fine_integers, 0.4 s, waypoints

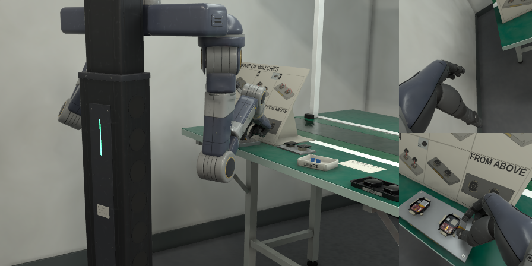R 444 -87 29, 10 51 -85, 98 -19 0, 8, tips 16 30 125, 16 62 126, 6 44 70, -10 40 62, -22 39 56. L 375 418 140, 0 0 -100, -100 0 0, 96, tips 15 12 123, 21 -106 124, 4 -106 125, -13 -107 122, -28 -104 102. Base. Camera -1082 -975 411, 79 57 -21, 58 -81 0
44422,-8697,2856,-21088,-17298,-5915,777,1591,3027,12455,1582,6226,12581,640,4382,7037,-1032,4022,6201,-2178,3947,5649,37533,41834,14026,22206,-22193,-3,9600,1505,1200,12308,2110,-10567,12423,400,-10620,12530,-1254,-10690,12154,-2814,-10437,10222,0,0,0

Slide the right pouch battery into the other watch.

44426,-8382,3416,-26021,-18251,1014,0,1551,3523,12348,1629,5743,12457,633,4374,7016,-1039,4036,6170,-2142,3946,5650,37581,41905,13971,22192,-22182,6,9600,1505,1200,12308,2110,-10567,12423,400,-10620,12530,-1254,-10690,12154,-2814,-10437,10222,10,4,-2
